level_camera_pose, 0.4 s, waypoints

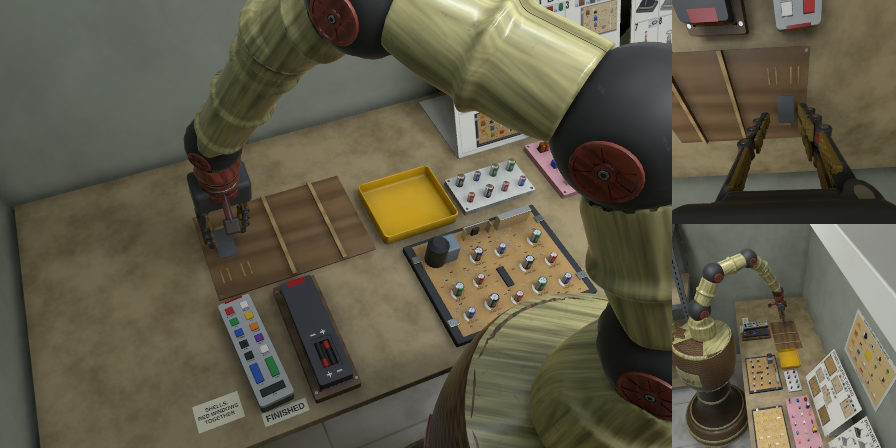R -184 881 642, -9 98 17, -93 -2 -37, 47. Base. Camera 957, 1 80 60, 100 -2 0
R454720410491598517407498463047 B500500500

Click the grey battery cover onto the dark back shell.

R452728412489597521407497463047
